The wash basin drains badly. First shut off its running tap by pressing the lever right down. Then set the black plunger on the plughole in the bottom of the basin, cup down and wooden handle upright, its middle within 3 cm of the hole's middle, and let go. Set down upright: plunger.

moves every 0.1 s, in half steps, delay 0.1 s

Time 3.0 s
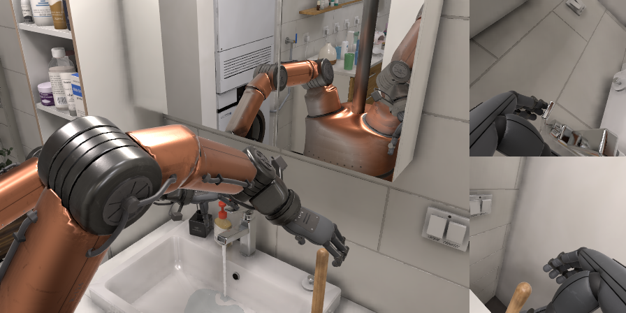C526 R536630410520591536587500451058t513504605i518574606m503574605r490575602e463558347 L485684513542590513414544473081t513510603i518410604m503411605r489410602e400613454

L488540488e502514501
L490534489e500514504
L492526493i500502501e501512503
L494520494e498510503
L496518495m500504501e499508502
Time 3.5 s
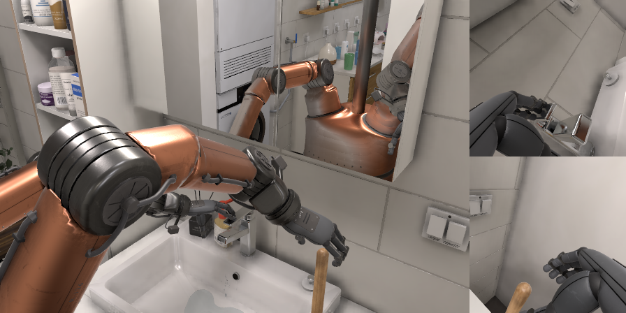C526 R536630409520591536587500451058t513504605i518574606m503574605r490575602e463558347 L482692511542590514415545473081t513510603i518409603m503407604r489410602e400616455

hold
Li500505502m501507502
L498514496i501506502m501508502
Lm501509502r500502501
R499504502t500503500i500497500m500495500r500495500 L496510495i501507503m501510503
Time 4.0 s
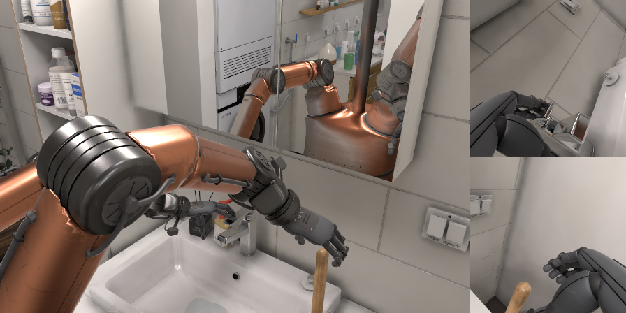C526 R536630409520591536587500451058t513504605i518574606m503574605r490575602e463558347 L482692510543589514415546473081t513510603i517408603m503406604r489409602e399617455

R500524504 L490490489i500508503m501511503
R499546509t500503500m500495500r500495500 L481466484496502507500i500508503m501511502r500503501
R502554513t500503500i500497500m500495500r500495500 L464440483494502506500m501509501r500501500
R507552516t500503500i500496500m500495500r500495500 L443426482495502504500i500499500m500500499r500500499
R508540514t500504500m500495500r500495500 L422438486496504502500i500496499m499495499r500499499
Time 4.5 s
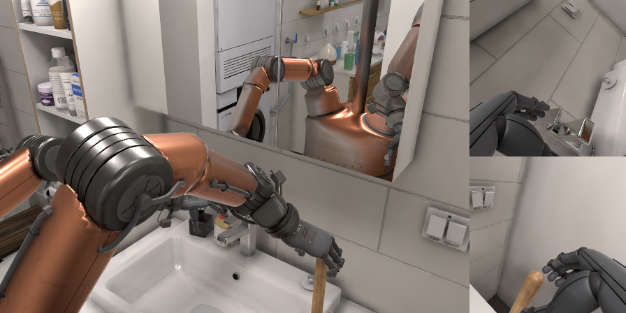C526 R536640412520591536587500452049t513507605i518570606m503568605r490569602e465560351 L476684508541591511414542472081t513510603i518416606m504417606r489411603e396607455

R504528512i500496500m500495500r500495500 L410456490496504502500i500495498m499494499
R501516505t500504500i500495500m500495500r500495500 L401470494497504501500
R499506502500498500500t500504500i500494500m500495500r500495500 L400478496499506502500m500498500
Rt500504500i500494500m500495500r500495500 L399480498499508502500i500499500
R500498500t500505500i500493500m500495500r500495500 L399480498501508503500
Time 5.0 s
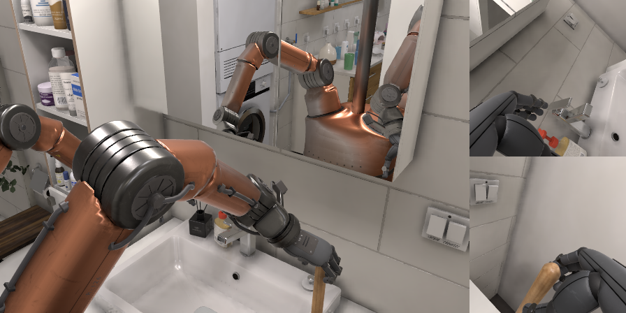C526 R537645414520591536588500452037t513513605i518563606m503560605r490561602e468562356 L452674506540591508412541475081t513511603i518411604m503411605r489410602e381589455

R500498500t500505500i500493500m500497500r500495500 L398482499502510501500
Rt500505500i500493500m500500499r500495500 L403482498502510501500
Rt500506500i500493500m500502500r500495500 L418486497502508501500
Rt500506500i500499500m500502500r500495500 L438488498502506501500
Rt500506499i500501499r500495500 L468494499502504501500
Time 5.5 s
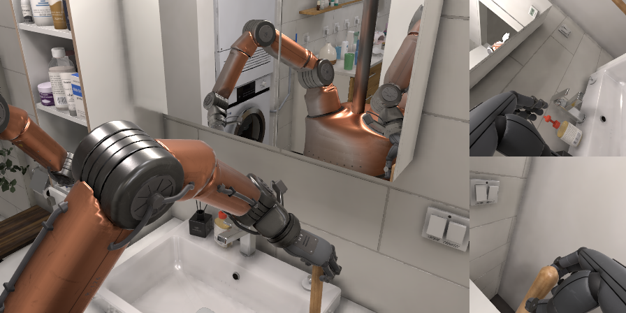C526 R537645414520591537588500452024t513520605i518554606m503559605r490554602e468562356 L427670505540592507410540482081t513511603i518411604m503411605r489410602e367581454

Rt500506500r500495500
Rt500505500r500495500 L498500499
Rt500502500r500494500
Rt500506498i500494499m500498499r500503500
Rt501511496i500490498m500496499 L500500500
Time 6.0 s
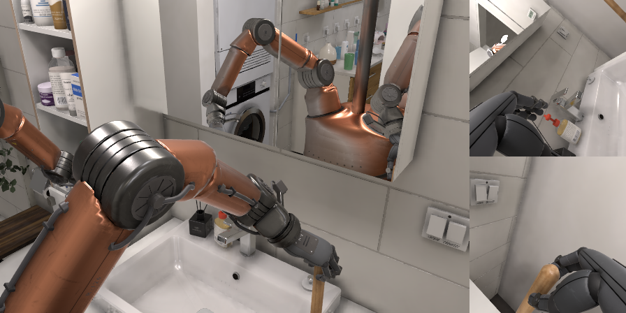C526 R537645414520591536588500452021t513525605i518558605m503559605r490546603e468562356 L424669505539592507410540484081t513511603i518411604m503411605r489410602e365580453

Rt501508497i500492498m500497499
Rt501508498i499491498m500497500r500502500
Rt501511497i499490497m500497499
Rt501513496i499489497m500497499
Rt502514495m500497499
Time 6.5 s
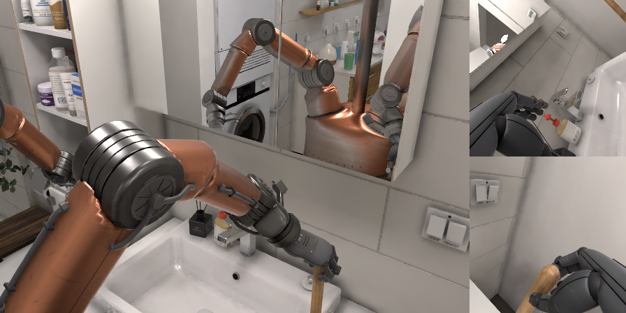C526 R537645414520591536588500452017t512527604i518556605m503556605r490551602e468562356 L425669505539592507410540484081t513511603i518411604m503411605r489410602e365580453

R499496497t502515495i499488497m500497499r500499500
hold
Rt502515495m500496499
Rt503516494i500487496
Rt503517494m500495499
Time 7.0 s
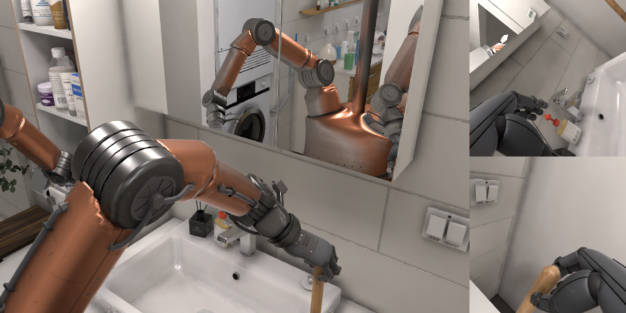C526 R537645414520591536588500452016t512527604i517555606m503556605r490550602e467562355 L425669505539592507410540484081t513511603i518411604m503411605r489410602e365581453

R500480500i500487496
R500448500t504519493i499485495
R495420504t504520493m501495498
R488404509501498498500t504520492i499484495m501494498r500499500
R481418516500496500500
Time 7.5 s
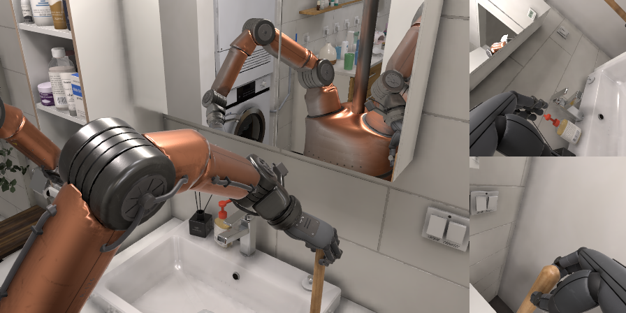C526 R537633414520591537588500452015t512528604i517555606m503555605r490550602e465560352 L425669505539592507410540484081t513511603i518411604m503411605r489410602e365581453

R477446523500494500500
R469472533500492500500
R462484540500490500500
R453490551500488500500
R444494558501486498500
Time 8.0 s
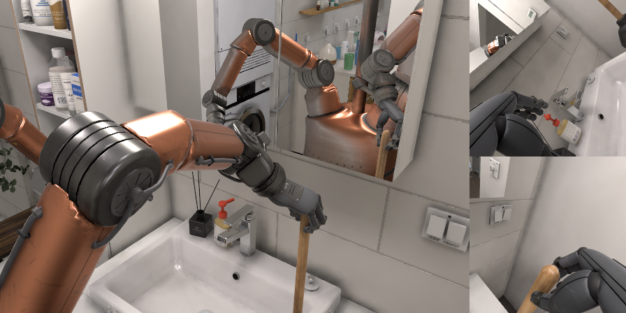C526 R529623423517591538591500459014t512528604i518554606m504555605r490549602e462558350 L425669505539592507410540484081t513511603i518411604m503411605r489410602e365581453

R438496565501484498500
R432498571502484501500
R429498576502484501500
R427498580500482500500
R426498581501480498500
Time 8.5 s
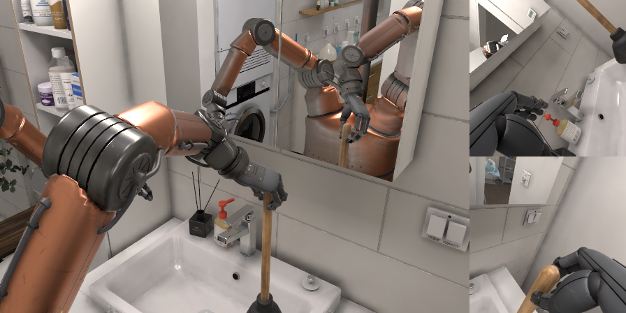C526 R512623442512591541596500472013t512529604i518554606m504555605r490549602e460559358 L425669505539592507410540484081t513511603i518411604m503411605r489410602e365580453

R424498580503480499500
R425502578502482501500
R427514575502482501500
R431532573502482501500t505519493i499485494e478522557
R435552569501484498500e478526559
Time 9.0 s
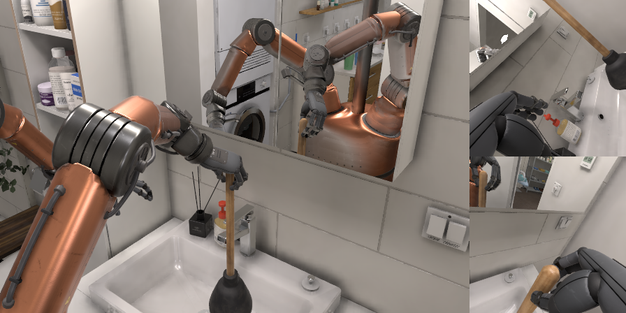C526 R492625464504590543599500490013t512529604i518554606m504555605r490549602e456562371 L425669505539592507410540484081t513511603i518411604m503411605r489410602e365580453

R442568561501486498500e483532560
R449580553502488501500
R460582544502490501500
R466576533500490500500
R474560524501492498500
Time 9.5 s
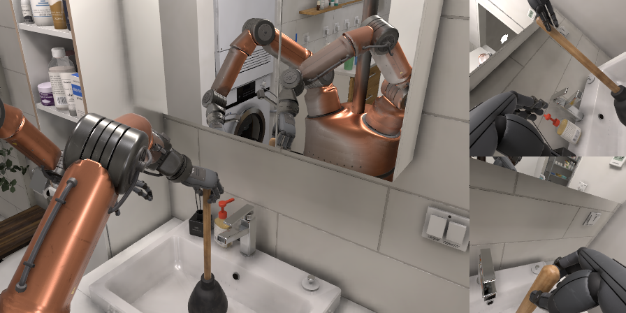C526 R478645480499590544600500501013t514528604i517554605m504554605r490549602e452571387 L425669505539592507410540484081t513511603i518411604m503411605r489410602e365581453

R480542518
R488524512502498501500
R494510506
hold
R499496497
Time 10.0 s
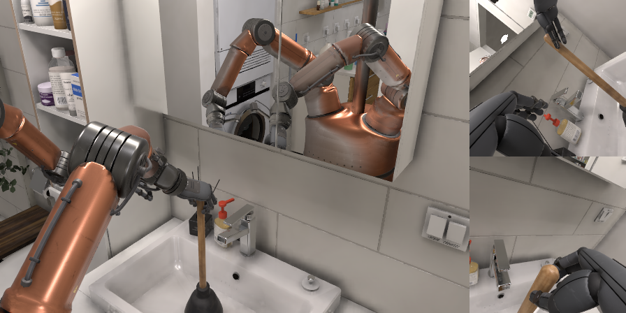C526 R475654484498590544600500505013t514528604i517554605m504554605r490549602e450577393 L425669505539592507410540484081t513511603i518411604m503411605r489410602e365581453

hold
R500498496
R503502495
R506506494
R504506493
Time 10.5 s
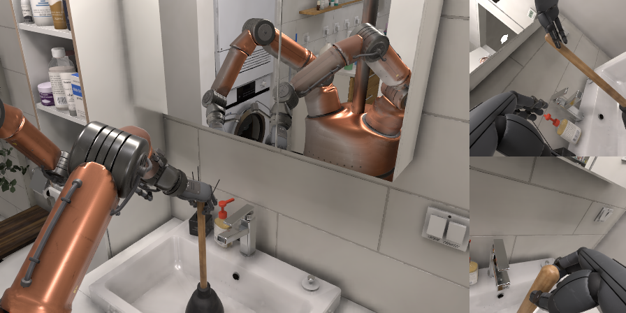C526 R475655483498590544600500505013t514528604i517554605m504554605r490549602e450577393 L425669505539592507410540484081t513511603i518411604m503411605r489410602e365581453

R504506493t502520493
R504506493
R504508493
R501508494
R499508497
